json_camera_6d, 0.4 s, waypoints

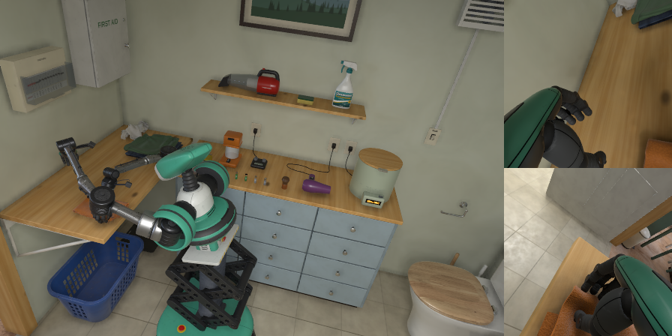R -704 243 1639, -8 81 58, -26 55 -80, 29, tips 15 24 123, 21 65 124, 4 71 125, -13 67 122, -27 69 109. L -866 -3 1650, -14 82 56, 44 56 -70, 56, tips 15 -11 124, 21 -82 125, 4 -82 125, -13 -83 122, -28 -85 109. Base. Camera 2011, 10 -85 -52
{"right": {"position": [-0.704, 0.243, 1.639], "rotation": [0.961, 0.221, -0.168, -0.264, 0.546, -0.795], "gripper": 0.029, "thumb": [0.015, 0.024, 0.123], "index": [0.021, 0.065, 0.124], "middle": [0.004, 0.071, 0.125], "ring": [-0.013, 0.067, 0.122], "little": [-0.027, 0.069, 0.109]}, "left": {"position": [-0.866, -0.003, 1.650], "rotation": [0.886, -0.151, 0.437, 0.442, 0.555, -0.704], "gripper": 0.056, "thumb": [0.015, -0.011, 0.124], "index": [0.021, -0.082, 0.125], "middle": [0.004, -0.082, 0.125], "ring": [-0.013, -0.083, 0.122], "little": [-0.028, -0.085, 0.109]}, "base": [0.000, 0.000, 0.000]}

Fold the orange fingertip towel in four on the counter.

{"right": {"position": [-0.705, 0.248, 1.641], "rotation": [0.961, 0.217, -0.169, -0.262, 0.539, -0.800], "gripper": 0.000, "thumb": [0.017, 0.044, 0.119], "index": [0.020, 0.056, 0.123], "middle": [0.004, 0.063, 0.124], "ring": [-0.013, 0.062, 0.122], "little": [-0.027, 0.064, 0.109]}, "left": {"position": [-0.867, -0.002, 1.650], "rotation": [0.887, -0.152, 0.437, 0.442, 0.555, -0.704], "gripper": 0.056, "thumb": [0.015, -0.011, 0.124], "index": [0.021, -0.082, 0.125], "middle": [0.004, -0.082, 0.125], "ring": [-0.013, -0.083, 0.122], "little": [-0.028, -0.085, 0.109]}, "base": [0.000, 0.000, 0.000]}
